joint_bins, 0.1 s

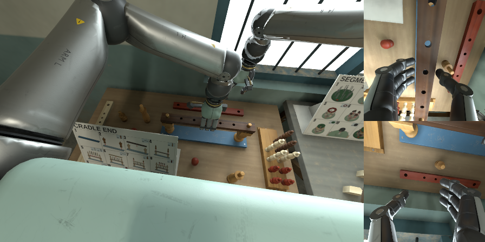R joints 108 24 -123 83 -66 19 46, 605 -179 933, 0 1 -100, -22 98 1, 66, tips 0 -43 145, 23 41 147, 0 41 147, -23 40 147. L joints 101 -1 -111 97 -68 8 7, 448 -63 897, 2 0 -100, 100 0 2, 44, tips 0 34 147, 23 -27 147, 0 -28 147, -23 -28 147. Torso joints 737. Base. Head 8 60. Camera 122 8 1447, 49 7 -87, 14 -99 0

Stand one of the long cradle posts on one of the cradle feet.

128 128 128 128 128 128 128 135 128 128 128 128 128 128 128 128 128 128 128 128 132 129 131 129 125 132 129 114 128 128 128 128 127 128 128 126 128 128 127 128 128 128 128 128 128 128
